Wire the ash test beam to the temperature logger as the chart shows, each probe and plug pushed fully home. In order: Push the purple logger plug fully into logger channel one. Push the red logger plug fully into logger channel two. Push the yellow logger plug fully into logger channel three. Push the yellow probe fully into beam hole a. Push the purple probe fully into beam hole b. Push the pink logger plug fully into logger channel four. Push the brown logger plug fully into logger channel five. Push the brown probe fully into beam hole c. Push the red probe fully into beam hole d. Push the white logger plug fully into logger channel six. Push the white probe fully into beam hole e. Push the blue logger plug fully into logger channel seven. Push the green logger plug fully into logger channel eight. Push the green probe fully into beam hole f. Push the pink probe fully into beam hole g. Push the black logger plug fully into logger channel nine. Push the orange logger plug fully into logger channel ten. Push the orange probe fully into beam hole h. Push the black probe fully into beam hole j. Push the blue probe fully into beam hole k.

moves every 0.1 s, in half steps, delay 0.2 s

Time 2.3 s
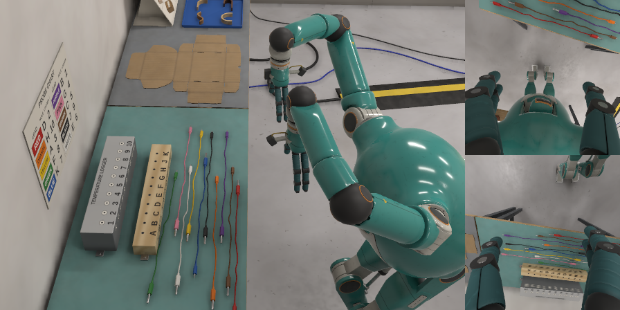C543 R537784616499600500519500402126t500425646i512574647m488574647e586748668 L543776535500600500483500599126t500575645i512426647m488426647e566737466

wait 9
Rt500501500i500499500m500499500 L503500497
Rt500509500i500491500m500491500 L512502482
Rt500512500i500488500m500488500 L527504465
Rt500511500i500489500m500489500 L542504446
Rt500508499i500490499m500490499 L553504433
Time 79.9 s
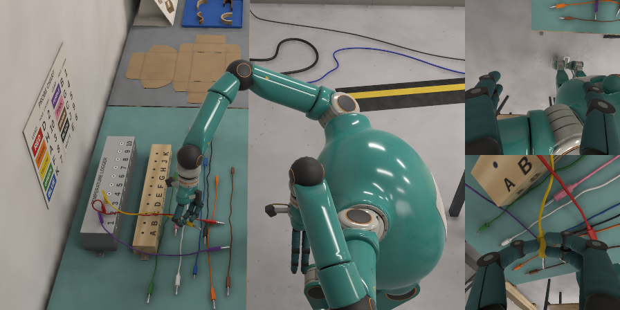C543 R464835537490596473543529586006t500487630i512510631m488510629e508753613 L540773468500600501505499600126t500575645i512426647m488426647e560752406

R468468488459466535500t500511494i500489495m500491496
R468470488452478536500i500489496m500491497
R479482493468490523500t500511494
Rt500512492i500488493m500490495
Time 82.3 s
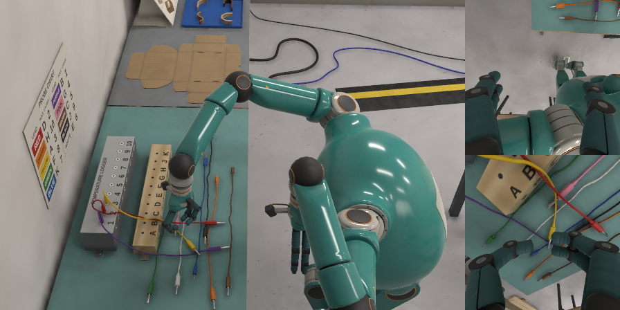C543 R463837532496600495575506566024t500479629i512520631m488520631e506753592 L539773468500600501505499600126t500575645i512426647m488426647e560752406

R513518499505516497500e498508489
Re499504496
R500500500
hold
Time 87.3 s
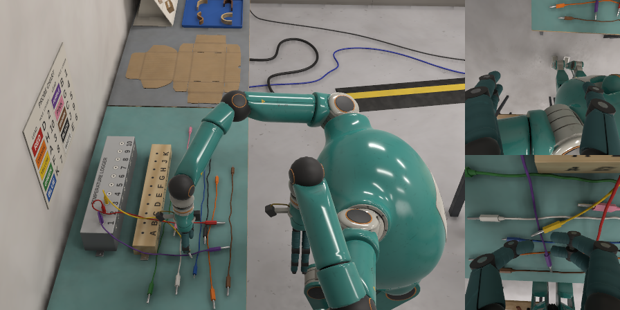C543 R466846525502600496509504599023t500479629i512519631m488519631e504763587 L539773468500600501505499600126t500575645i512426647m488426647e560752406

R488492516504568501500
R490494514502566500500
R491496512502560500500
R491500510502546500500e504488493
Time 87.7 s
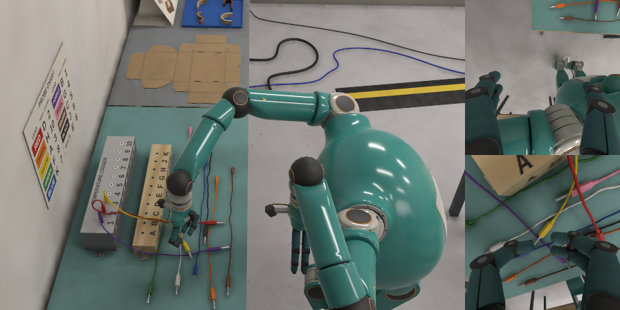C543 R464844529500600498557501582023t500479629i512519631m488519631e504760588 L540773468500600501505499600126t500575645i512426647m488426647e560752406

R495502505502534499500
R497502503500518498500
R500502502500506500500
hold
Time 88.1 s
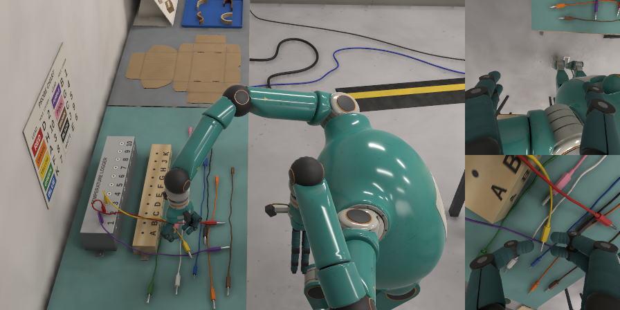C543 R462844530500600500580500560023t500479629i512519631m488519631e505759586 L540773468500600501505499600126t500575645i512426647m488426647e560752406

hold
hold
R504522499500516500500
R511546498500532500500
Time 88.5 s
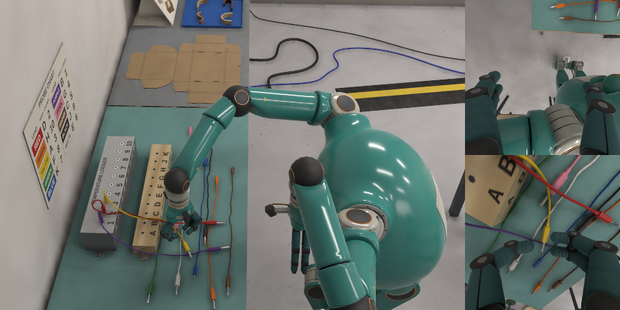C543 R462844531500600500580500560023t500479629i512519631m488519631e505759586 L540773468500600501505499600126t500575645i512426647m488426647e560752406

R512560501500532500500
R508558502500526500500
R504544499500514500500
R500530500
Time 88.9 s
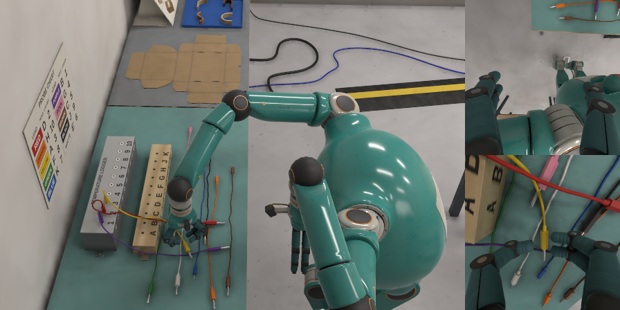C543 R464856531500600500591500541023t500479629i512519631m488519631e504764585 L539773468500600501505499600126t500575645i512426647m488426647e560752406

R500512500
R500504500500500500500
hold
hold
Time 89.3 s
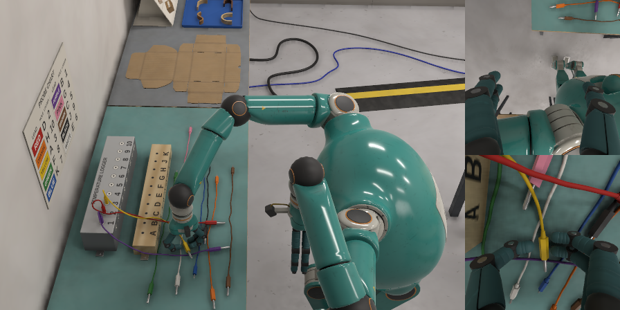C543 R464859531500600500592500539023t500479629i512519631m488519631e504766584 L540773468500600501505499600126t500575645i512426647m488426647e560752406

Rt500500501
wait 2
Rt500504501i500495500m500495500
R500502498
Rt500504500i500495500m500495500
Rt500503500i500494500m500495500
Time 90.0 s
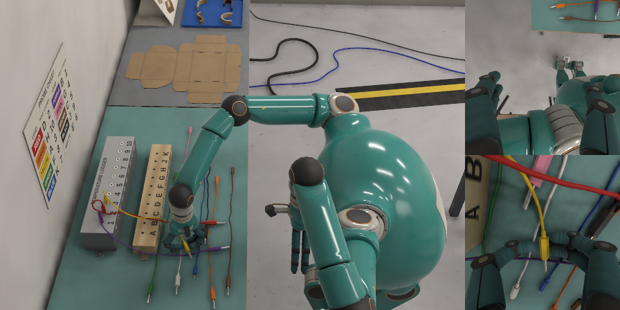C543 R464859530500600500592500539017t500482630i512516631m488516631e504766584 L540773468500600501505499600126t500575645i512426647m488426647e560752406

Rt500503500i500495500m500495500
R502502500t500503500i500494500m500495500
Rt500503500i500499499m500495500
Rt500502499i500496498m500497499
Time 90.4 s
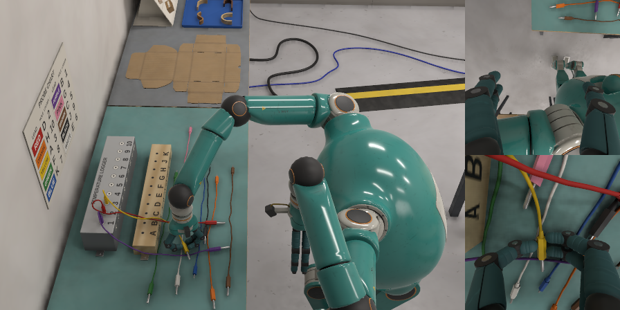C543 R464859530500600500592500539009t500485629i512511631m488511631e504766584 L540773468500600501505499600126t500575645i512426647m488426647e560752406

Rt500503498m500497498
Ri500496498
hold
Rt500503499
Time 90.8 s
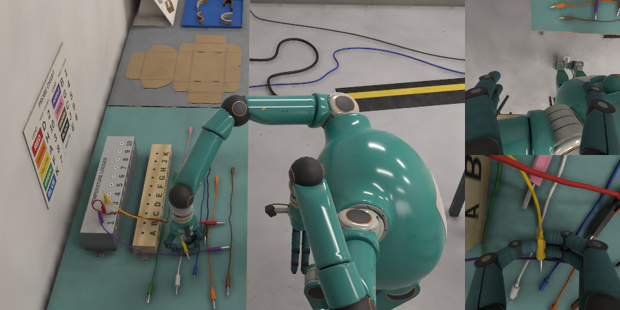C543 R464859530500600500592500539008t500485629i512510631m488509630e504766584 L540773468500600501505499600126t500575645i512426647m488426647e560752406

hold
R500502500
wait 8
R500494500
R500482500500498500500
R498462501498490501500
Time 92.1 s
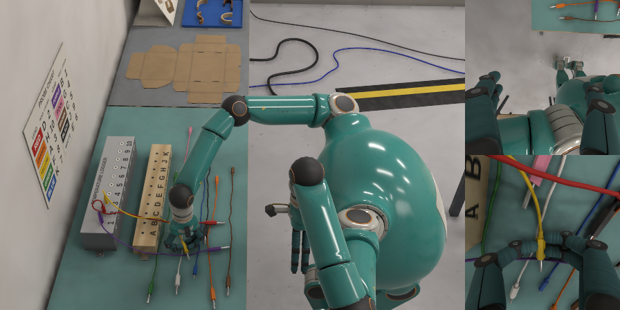C543 R464859530500600500592500539007t500485629i512510630m488509630e504766584 L540773468500600501505499600126t500575645i512426647m488426647e560752406

R495448503495480503500t500504498i500496499m500497499
R495440505491466504500
R495442503488454505500
R489446502486444509500t500506497i500495497m500496498
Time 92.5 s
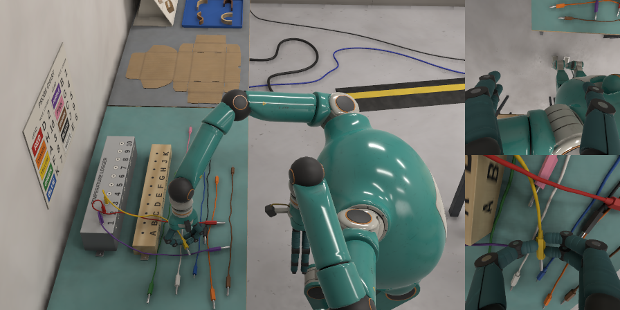C543 R464851531499600497587503549007t500485629i512509631m488509630e504760589 L540773468500600501505499600126t500575645i512426647m488426647e560752406

R487452501483438510500
R484458500480438514500t500507497i500494497m500495498
R480462499480438516500
R476466498481438520500t500508496i500493496m500494497e503506548
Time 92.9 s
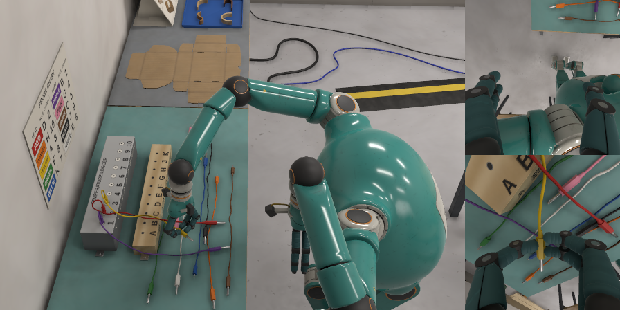C543 R462839531495599484558516580006t500486629i512509631m488509630e505757600 L540773468500600501505499600126t500575645i512426647m488426647e560752406

R476468496478440523500e503510548
R476468496477442527500t500509495i500491495m500492496
R476468498474446531500
R478470499471452536500t500510494
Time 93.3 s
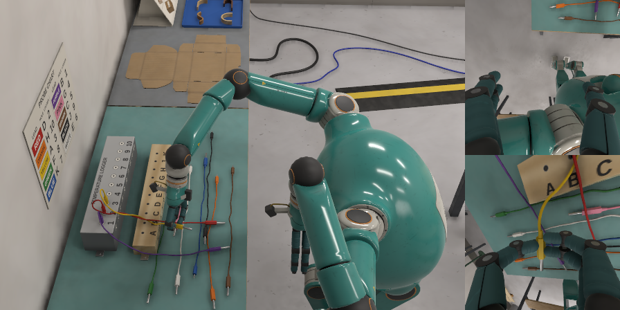C543 R456831530490593466514535593006t500486630i512509631m488509631e505760610 L540773468500600501505499600126t500575645i512426647m488426647e560752406

R478470499468458540500
R480470499463468541500t500511493i500490494m500491495
R480472497457480541500
R480474497450496537500t500512493i500489494m500490495
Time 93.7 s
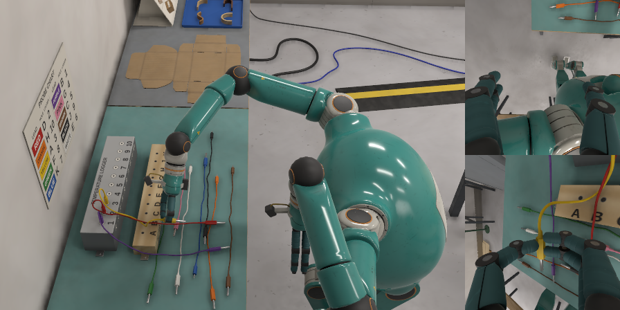C543 R451824529482579442471552580006t500486630i512509631m488509631e507767624 L540773468500600501505499600126t500575645i512426647m488426647e560752406

R480474499446508534500
R481476502445516530500t500513492i500489493m500490494
R485482504444520528500
R491492512452522529500t500514490i500488492m500489493e510516519
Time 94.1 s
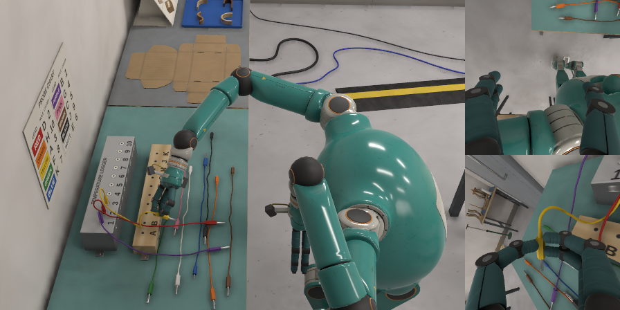C543 R446817528463546419453566559005t500486630i512509631m488508631e512780637 L539773468500600501505499600126t500575645i512426647m488426647e560752406

R495504521463522532500e504508507
R494512532479526536500
R499518537494526542500t500515490i500487492m500488493
R498520541513528546500
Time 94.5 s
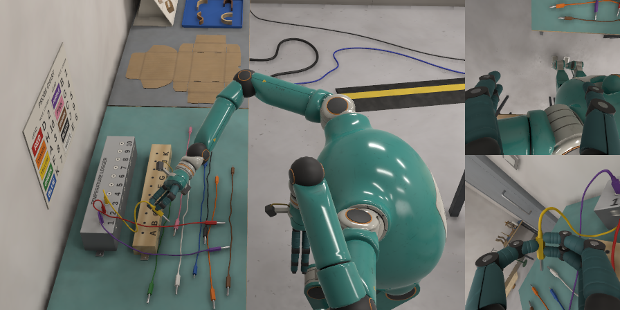C543 R444815532444509418445570545005t500486630i512509631m488509631e513783639 L540773468500600501505499600126t500575645i512426647m488426647e560752406

R497522538528530546500t500516489i500486491m500487492
R493520529539528542500
R488522516546526538500
R476524498545522534500t500517488i500485490m500486491e476484455
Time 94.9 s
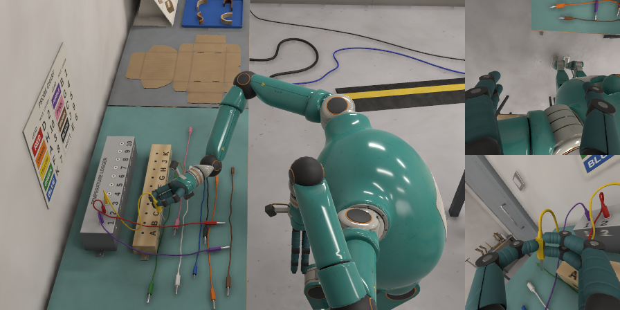C543 R443820541427497431437543565005t500486630i512509631m488509631e513783639 L540773468500600501505499600126t500575645i512426647m488426647e560752406

R466528486539516526500i500486490e472492444
R461528476529510517500t500515490i500487492m500488493
R461526472516506510500
R469520476507504504500i500487491m500488492
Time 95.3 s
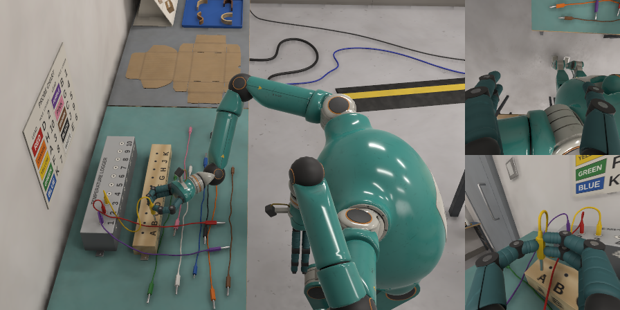C543 R437825540419500442442506581005t500486630i512509631m488509631e508782628 L539773468500600501505499600126t500575645i512426647m488426647e560752406

R477516484
R487508493
R497504497500500500500
hold
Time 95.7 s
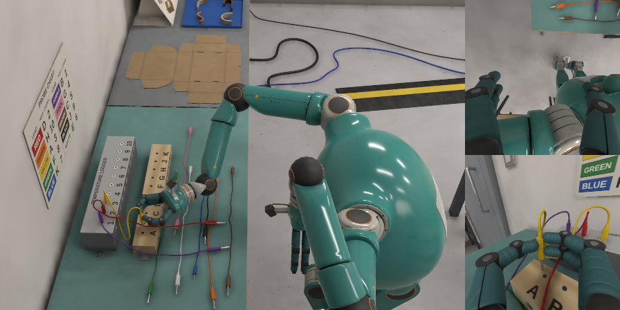C543 R431829535417500444444500583005t500486630i512509631m488509631e505785622 L539773468500600501505499600126t500575645i512426647m488426647e560752406

hold
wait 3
R500504502
R500508502501500502500
R500510502
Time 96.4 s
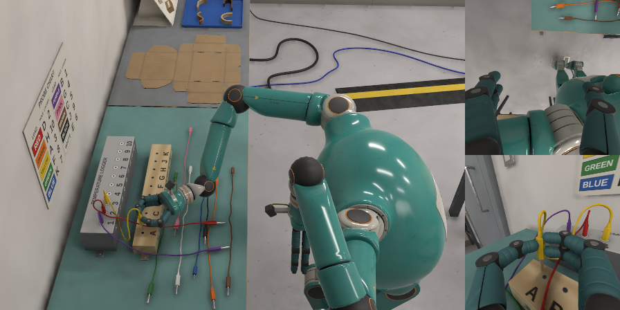C543 R430830535417500444444500583005t500486630i512509631m488509631e505785622 L540773468500600501505499600126t500575645i512426647m488426647e560752406

R500510502501500502500
R500510502
R500512500
R500510500
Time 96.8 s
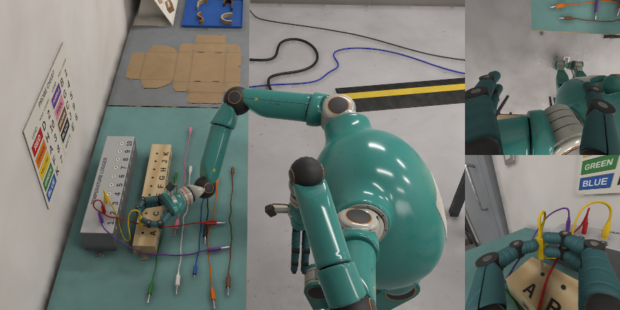C543 R430832536417499444444498583005t500486630i512509631m488509631e506787622 L540773468500600501505499600126t500575645i512426647m488426647e560752406

R500510500
R500514500
R500516500
R500510500
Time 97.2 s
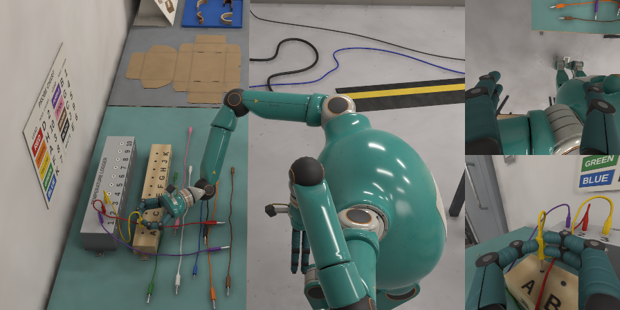C543 R430835536417499444444498583005t500486630i512509631m488509631e506789621 L540773468500600501505499600126t500575645i512426647m488426647e560752406

hold
hold
R500510500
R500518500
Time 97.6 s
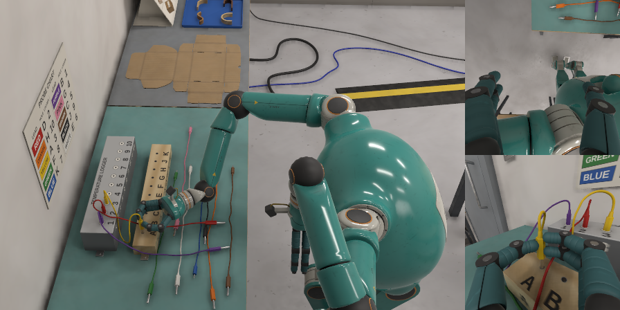C543 R430836536417499444444498583005t500486630i512509631m488509631e506790621 L540773468500600501505499600126t500575645i512426647m488426647e560752406

R500520500
R502522500t500517488i500485490m500486491
R500520500t500520486i500483489m500484490
R502522500t500521484i500482488m500482489
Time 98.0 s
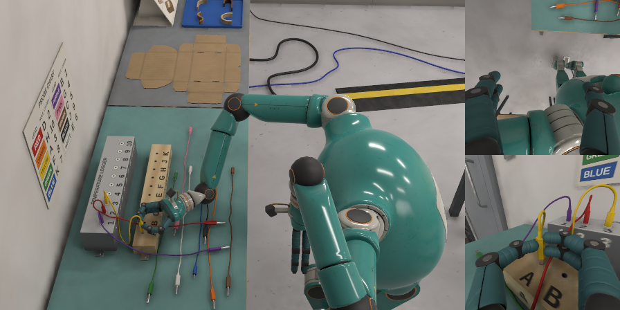C543 R430839536417499444444498583005t500486630i512509631m488509631e506792620 L540773468500600501505499600126t500575645i512426647m488426647e560752406

R502526500
R502532500t500522484
R500530500
R502524500
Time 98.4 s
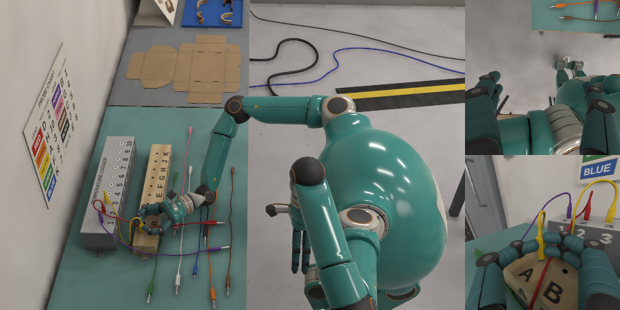C543 R430842536417499444444498583005t500487630i512508631m488509631e506795620 L540773468500600501505499600126t500575645i512426647m488426647e560752406

R500524500
hold
hold
R500516500t500519486i500483489m500484490
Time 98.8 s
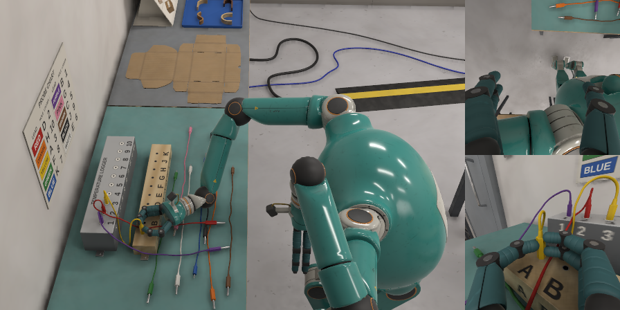C543 R430842536417498444444498583005t500487630i512509632m488509631e506796619 L540773468500600501505499600126t500575645i512426647m488426647e560752406

R500508500t500510493i500494494m500494495
R500504500t500497499i500506498m500506499
R500500500t500493499i500511499m500511499
Rt500492500i500511500m500511500
R500496500t500493501m500510501
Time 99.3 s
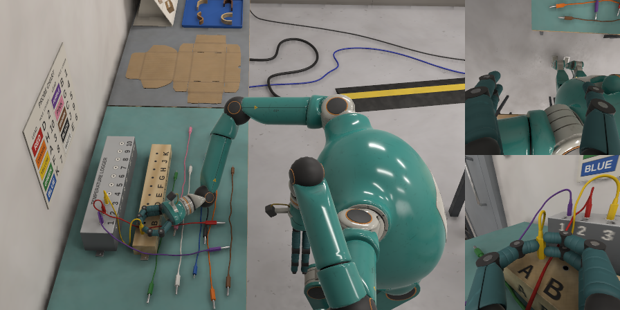C543 R430842536417499444444498583008t500486629i512511630m488511630e506795620 L540773468500600501505499600126t500575645i512426647m488426647e560752406

Rt500498500i500503500m500507500
R502498500m500504500
R509500506i500499500m500499500e499492504
R519498515
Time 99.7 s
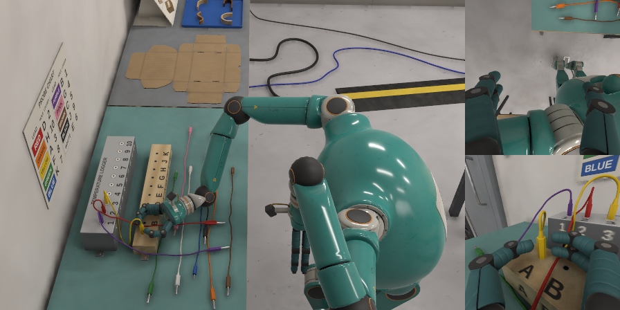C543 R430842536417499444444498583025t500479629i512520631m488522630e506795620 L540773468500600501505499600126t500575645i512426647m488426647e560752406

R532490522499498498500m500497500
R540478528497494495500
R547466528493486486500
R548456524492478475500
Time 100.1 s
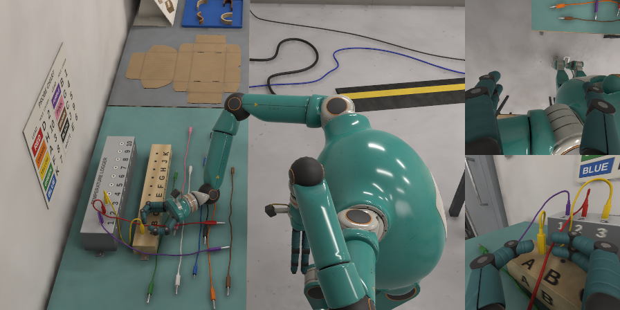C543 R436840539418500443443499582023t500479629i512519631m488520630e507790626 L539773468500600501505499600126t500575645i512426647m488426647e560752406

R542448512495470468500
R539444499503462464500
R535446492514460466500
R532452487524460471500
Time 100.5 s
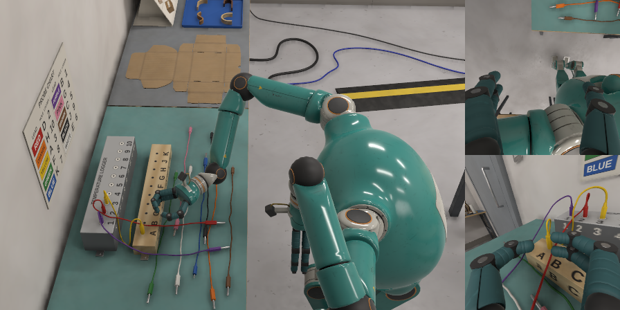C543 R446830543430512429431514570023t500480629i512519631m488520630e513776640 L540773468500600501505499600126t500575645i512426647m488426647e560752406

R525466490524468477500
R516482494520478484500
R512488495519482488500
R511488497519484488500
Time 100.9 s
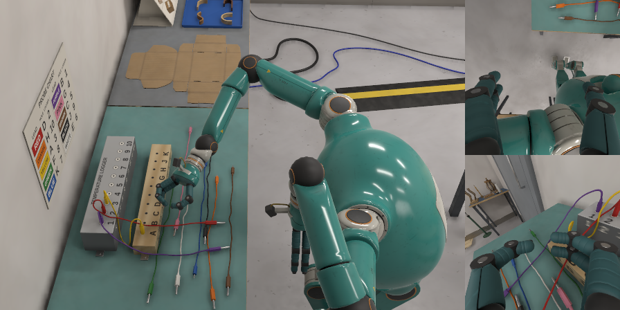C543 R453822540455535418418520554023t500480629i512519631m488520630e518774646 L540773468500600501505499600126t500575645i512426647m488426647e560752406

R521488491520480484500
R533494483531476475500
R543500477540476464500
R547502476545486457500
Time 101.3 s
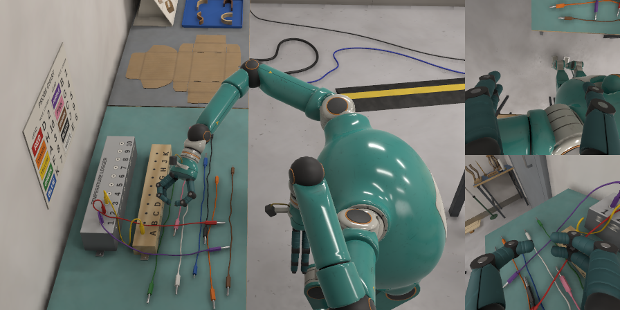C543 R457820539471552420414522545023t500480629i512519631m488520630e517776644 L540773468500600501505499600126t500575645i512426647m488426647e560752406

R551510475550498456500
R551510475552512463500
R551514475553526470500
R549520477551536477500
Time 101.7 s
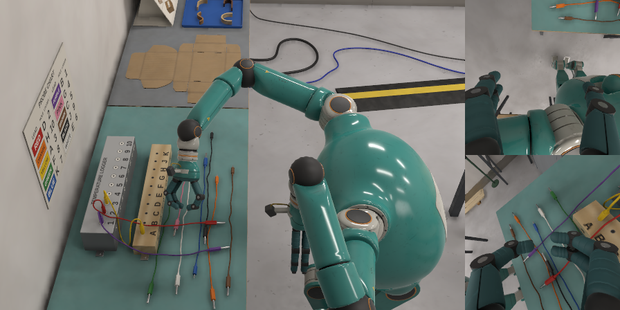C543 R468822534497581441419533549023t500480629i512519631m488520630e510764629 L539773468500600501505499600126t500575645i512426647m488426647e560752406

R546528478549544485500
R538536480544550488500
R533544483539554491500
R528552486532552493500
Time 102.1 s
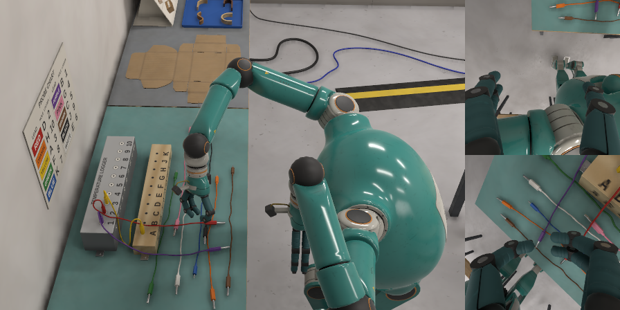C543 R478827530500597475443521579023t500480629i512519631m488520630e507752609 L540773468500600501505499600126t500575645i512426647m488426647e560752406

R524550487526546496500e501494428
R521544491517534498500e501500445
R516532494509520498500
R509518496504508499500
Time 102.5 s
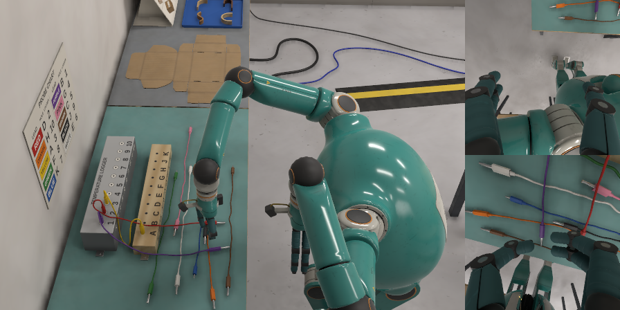C543 R484838527500600497476503597023t500480629i512519631m488520630e507750593 L539773468500600501505499600126t500575645i512426647m488426647e560752406

R502504499
hold
hold
hold
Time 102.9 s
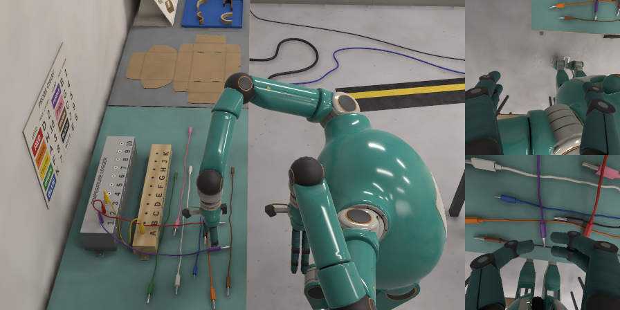C543 R486841527500600500482500598023t500480629i512519631m488520630e507751591 L540773468500600501505499600126t500575645i512426647m488426647e560752406

R500518500
R500538500500498500500
R502554500
R502562500500496500500
R500558500
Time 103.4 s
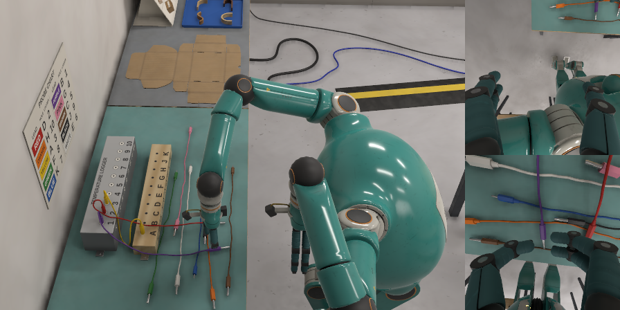C543 R486846527500600500481500598023t500480629i512519631m488520630e505755590 L540773468500600501505499600126t500575645i512426647m488426647e560752406

R500546500
R500530500
R500520500
hold
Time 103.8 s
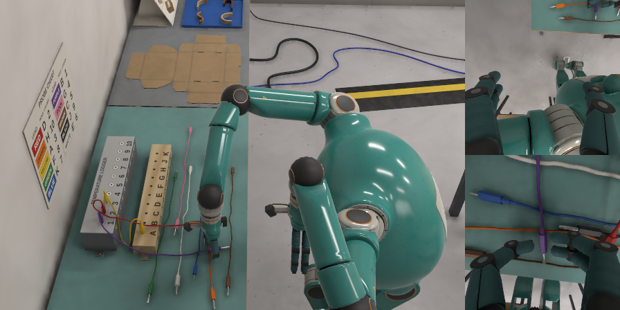C543 R486858527500600500479500598023t500480629i512519631m488520630e504762589 L539773468500600501505499600126t500575645i512426647m488426647e560752406

hold
hold
hold
hold
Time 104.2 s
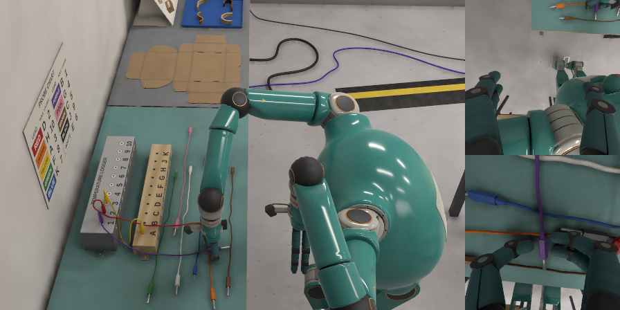C543 R486859527500600500479500598023t500480629i512519630m488520630e504762588 L540773468500600501505499600126t500575645i512426647m488426647e560752406

Rt500504500i500496500m500496500
hold
R500502500i500495500m500496500
Rt500503500i500496500m500496500
Rt500503500i500496500m500496500
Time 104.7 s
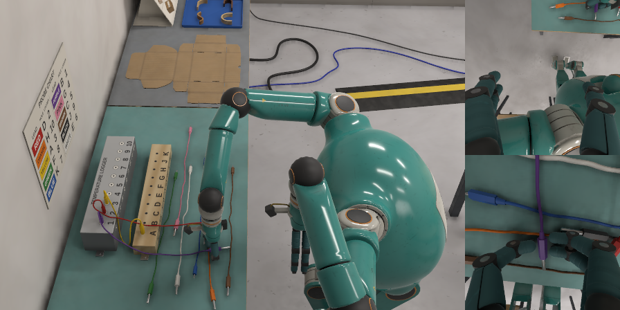C543 R486859527500600500479500598016t500483629i512516630m488516630e504762588 L540773468500600501505499600126t500575645i512426647m488426647e560752406

Rt500503500i500496500m500496500
Rt500498500i500496500m500496500
Ri500496500m500500501
Ri500496501m500501500
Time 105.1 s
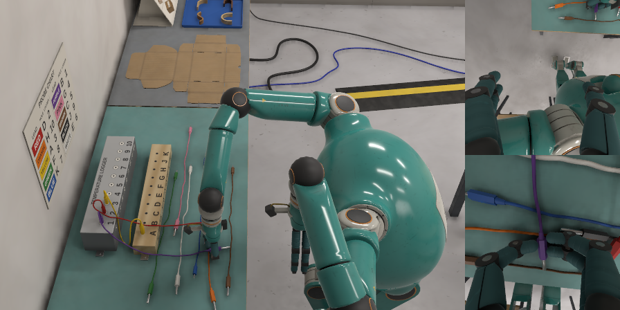C543 R486859527500600500479500598010t500485629i512512630m488512630e504762588 L540773468500600501505499600126t500575645i512426647m488426647e560752406

Ri500496501
Ri500496501
Ri500498500
Rt500505498i500498499m500497499
